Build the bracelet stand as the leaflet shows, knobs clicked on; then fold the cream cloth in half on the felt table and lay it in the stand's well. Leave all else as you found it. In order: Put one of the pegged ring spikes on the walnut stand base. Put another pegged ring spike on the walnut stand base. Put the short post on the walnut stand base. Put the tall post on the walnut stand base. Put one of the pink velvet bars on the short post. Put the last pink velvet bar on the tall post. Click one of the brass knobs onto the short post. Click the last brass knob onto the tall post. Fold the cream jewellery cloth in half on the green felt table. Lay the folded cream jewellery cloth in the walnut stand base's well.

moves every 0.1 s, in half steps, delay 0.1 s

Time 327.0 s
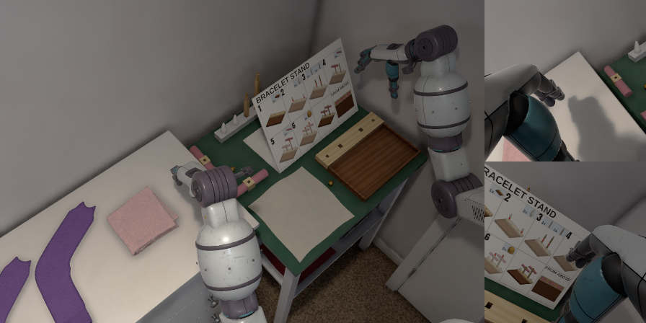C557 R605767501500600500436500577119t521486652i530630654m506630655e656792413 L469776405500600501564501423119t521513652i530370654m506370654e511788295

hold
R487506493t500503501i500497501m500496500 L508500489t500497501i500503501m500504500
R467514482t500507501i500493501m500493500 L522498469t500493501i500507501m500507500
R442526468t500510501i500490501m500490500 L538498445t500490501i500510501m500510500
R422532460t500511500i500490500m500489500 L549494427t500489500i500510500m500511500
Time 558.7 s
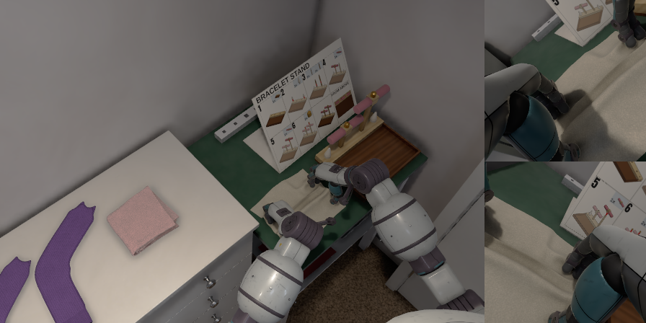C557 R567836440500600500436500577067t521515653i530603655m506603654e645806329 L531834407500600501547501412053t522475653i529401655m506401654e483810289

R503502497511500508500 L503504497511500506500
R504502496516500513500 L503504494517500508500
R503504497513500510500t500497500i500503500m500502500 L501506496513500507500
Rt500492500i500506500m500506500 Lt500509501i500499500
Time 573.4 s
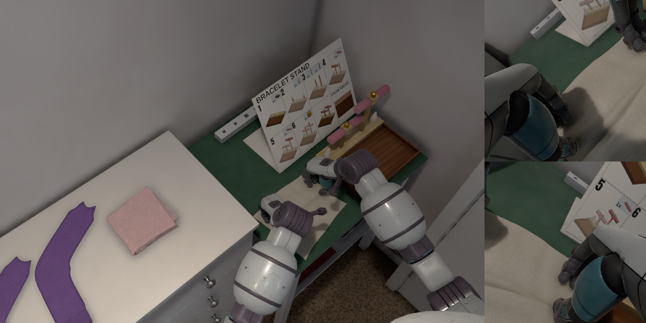C557 R561836444504600495435506576025t521535653i530580654m506581654e639803337 L526834412502600496547496412024t521465653i530422654m506420654e484809292

R501506501i500503501 Li500494502
Li500493502
Li500492501m500498501
Ri500504501
R500506503 L496508501i500491501
R496506510 L493506507i500492502
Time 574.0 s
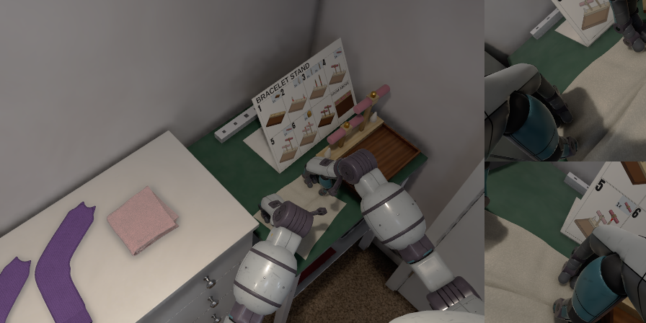C557 R561836444504600496435506576025t521535653i530580654m505581654e639803337 L526834412502600496546496412025t521465653i530421654m506419654e484809292

R489506517i500505501 L486506514i500492502
R482506527 L479506524
R478506531 L475508528497500500500m499498501
R476506530i500507502 L475508528
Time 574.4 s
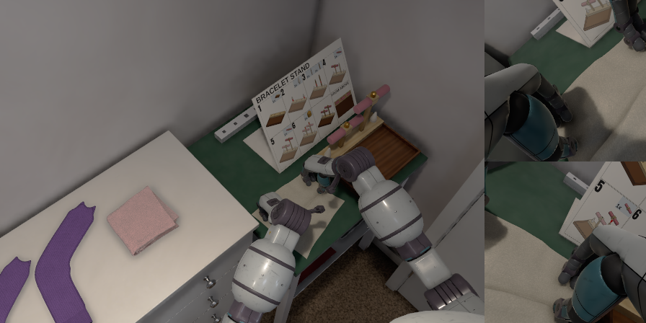C557 R559836448504600495436506576025t521535653i530579654m505581654e635801341 L523834415502600496546495412026t521465653i530419655m506418655e483808294

R480508526 L478508523
R485508521 L482508519
R487508516i500507502 L486508514m500498500
Ri500508502
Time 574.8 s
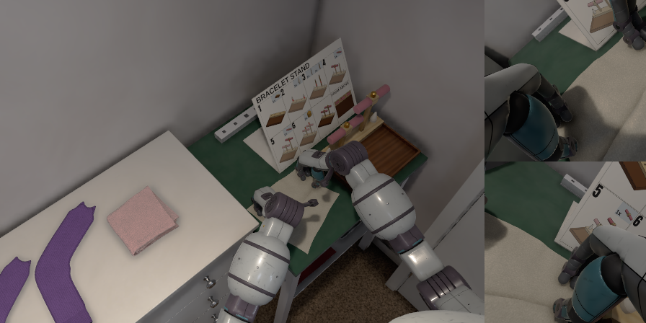C557 R555836452504600495435506576025t521535653i530578654m505581654e632799344 L520834419502600495546495411026t521465653i530419655m505418655e483806297

Ri500509502
L496508501
Ri501510501 Lm501500500
hold
R499502504i501510501 L497502503m501501500
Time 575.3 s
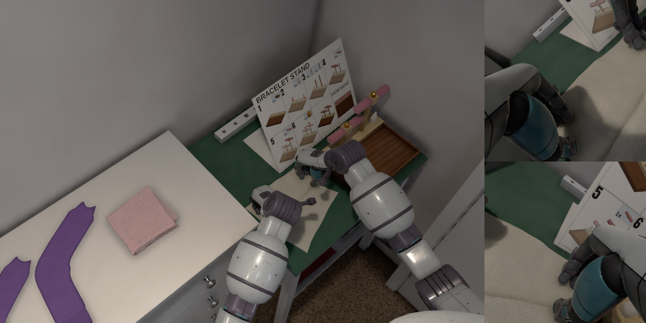C557 R555836453504600495435506576026t521535653i530580654m505581654e631799344 L519834420502600495546495411027t521465653i530418655m506417655e482806297

R500490503501502499500i500509502 L499492501m500501500
R506478497504502501500 L503482497501498501500
R514470489507502504500i500500501 L510472490i500501500
R525474477510500507500i500494499 L520474477503500503500i500505499
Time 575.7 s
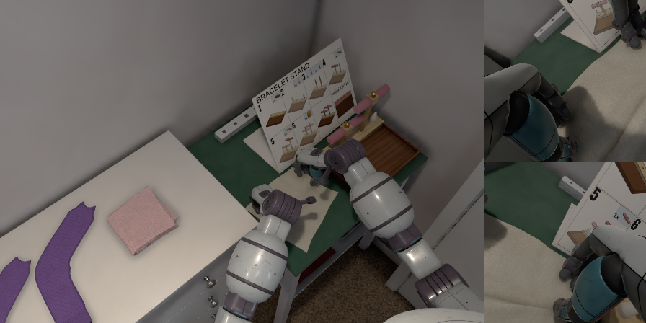C557 R555833453503600497436504577031t521534653i530589656m505581654e633800343 L519831420502600496547496412029t521465653i530413656m506418655e483806297

R535488470510500507500i500492498 L528484469503500503500i500506499
R542500466509500508500 L531496463
R541504467510500510500 L529500464501500501500
R537508469509500508500i500499500 L524500470501500501500
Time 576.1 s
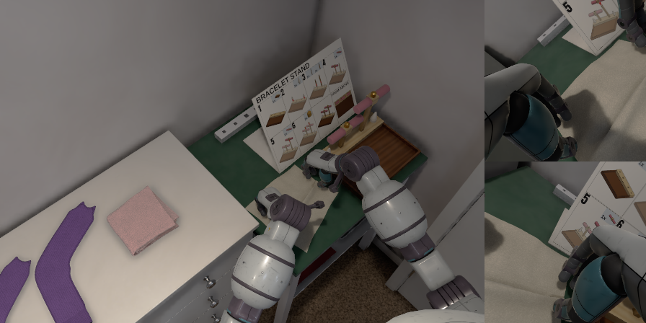C557 R562830447497600504436495577027t521534653i530582654m505581654e643804333 L524828414501600498547498412026t521465653i530418655m506418655e484808293

R531514474506500506500 L521502473501500501500e501506484
R521518481503500503500 L515502481
R513520490 L508504489
R504518496 L504506496
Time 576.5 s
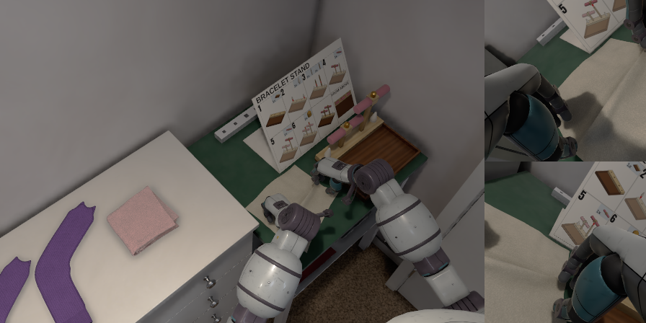C557 R567832443494599509437489577026t521534653i530581654m505581654e648806327 L528828409500600499547500412026t521465653i530419655m506418655e485809291

hold
hold
hold
hold
R501506499500498500500
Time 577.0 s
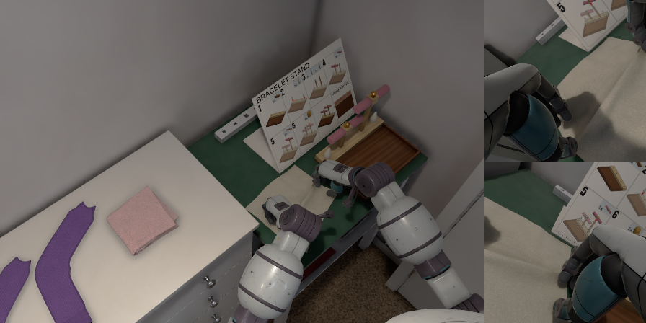C557 R568834443494599508437490577026t521534653i530581654m505581654e648806326 L529828409500600499547499412026t521465653i530419655m506418655e485810291

R500512497
R500514497501498501500
R500512497
hold
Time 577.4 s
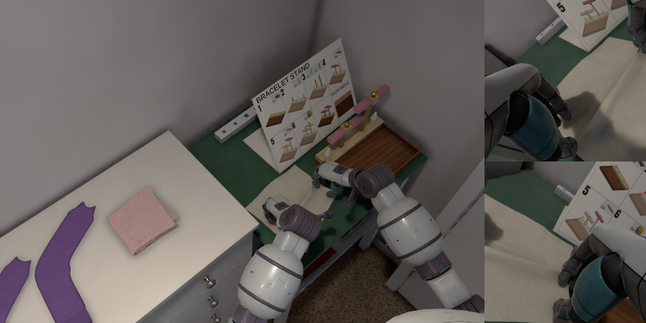C557 R568835442493599509436489576026t521534653i530581654m505581654e648806326 L529828409500600499547499412026t521465653i530419655m506418655e485809291

Rt501500500
R500506500
hold
hold
hold
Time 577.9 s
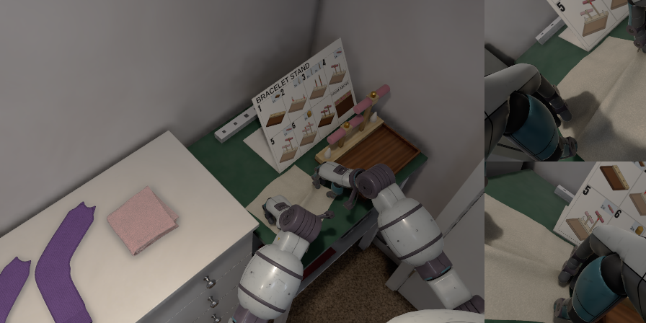C557 R568835442493599509436489576025t521536653i530581654m505581654e649806325 L529829408500600499547499412026t521465653i530419655m506418655e485810290

R503506497t501498501
R507506490
R513506482t502498501
R517506472t502496501
R518506467t501494501
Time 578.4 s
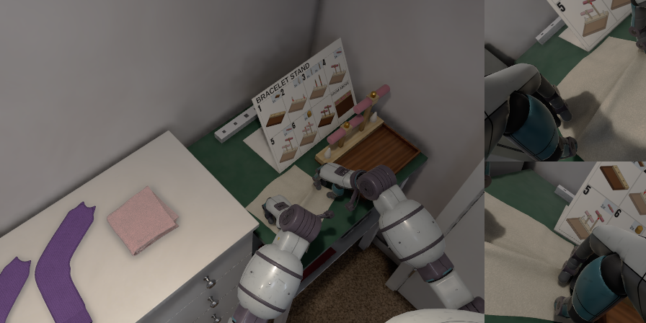C557 R569835440493599509436489576022t522539653i530581654m505581654e651807323 L529829409500600499547499412026t521465653i530419655m506418655e485810290

R520508466t501493501
R520508466499500501500t500491502
R518510464t500491502
R517510466t500490502
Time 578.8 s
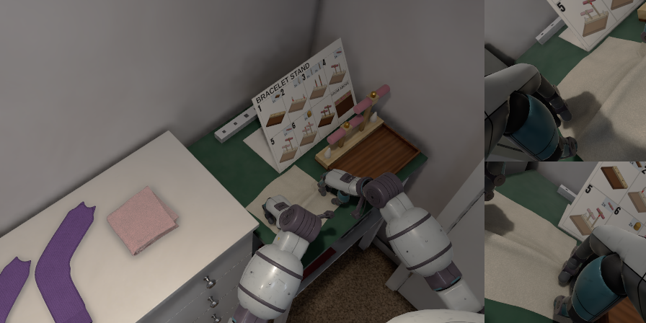C557 R573835433492599509436488576022t522539652i530581654m505581654e656808317 L529828409500600499547499412026t521465653i530419655m506418655e485809290

R515510470t500489502
R513510476t500487502
R510510482t500487502
R506508486t500486502
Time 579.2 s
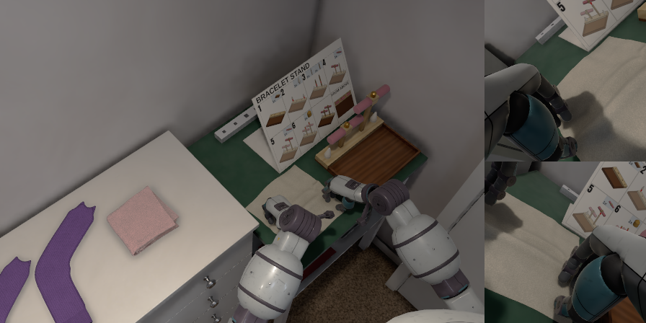C557 R576835428492599509436488576022t522539652i530581654m505581654e659808313 L529829408500600499547499412026t521465653i530419655m506418655e485810290

Rt500486502
Rt500486502
hold
R503510497t500487502
R501508499t500486502i500501500m501501500 Lt500501500i500499500
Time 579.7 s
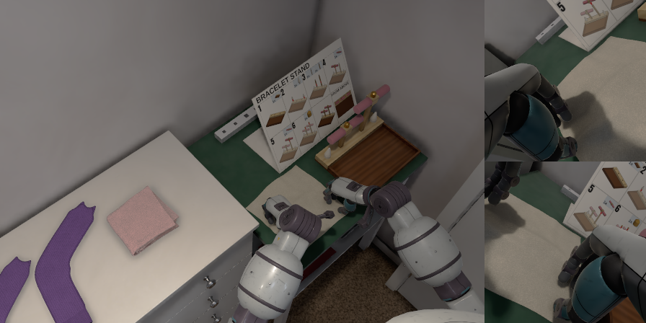C557 R576835427492599509436488576026t521535653i530581654m505581654e659808312 L529829408500600499547499412026t521465653i530419655m506418655e485810290

R500498500497500497500 L500500503
R494488506496502496500t500486502m500501500 L499500504503500500500
R485484519494500494500t500490502
R473484533494500494500t500505500 L497502503
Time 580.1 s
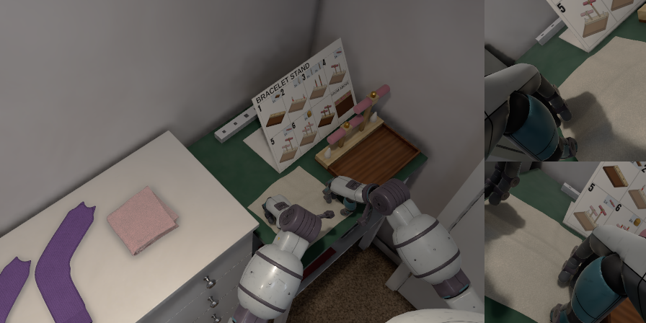C557 R575833428495600506436492576040t521521655i530582654m506582654e658808316 L529828409500600500547500412028t521466653i530418655m506418655e485810290

R468490541494500494500t500511499 L497504503
R466498543494500494500t500511498 L497506506
R468500544494500494500 L499506504
R469500543494500494500t500503499 L500506503
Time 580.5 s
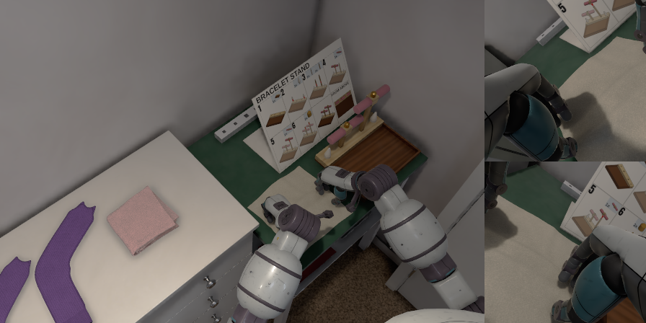C557 R569832436498600502436497577030t521532654i530582654m506582654e652806324 L528829410500600500547500412028t521466653i530418655m506418655e485809290

R472504537496500496500 L499508501
R476508530497500497500 L499510501
R485514519 L499512501
R493514510 L499512501
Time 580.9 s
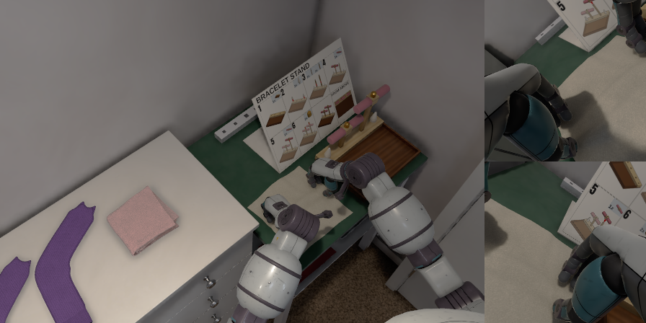C557 R564833443501600499436502577028t522534653i530582654m505582654e644803333 L528831410500600500547500412028t521466653i530418655m506418655e485810290

R499512501
hold
hold
L500502500
